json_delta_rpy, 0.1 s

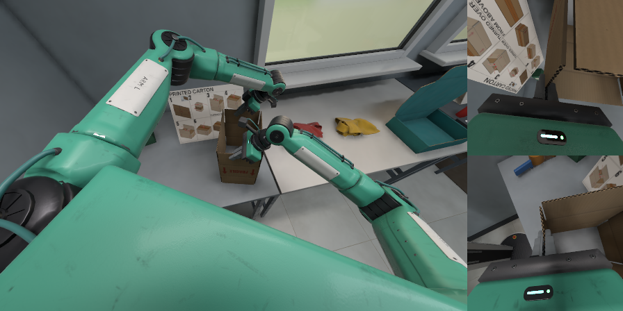R 428 145 1066, -19 64 -75, 96 28 0, 3. L 662 213 1068, -19 64 -74, -96 -28 0, 3. Base. Camera 123 26 1565, 52 20 -83, 36 -93 0

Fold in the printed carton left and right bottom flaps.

{"right": {"position": {"x": -0.4, "y": 0.6, "z": -0.8}, "grip": 0.00}, "left": {"position": {"x": 0.0, "y": 0.0, "z": -1.2}, "grip": 0.00}}
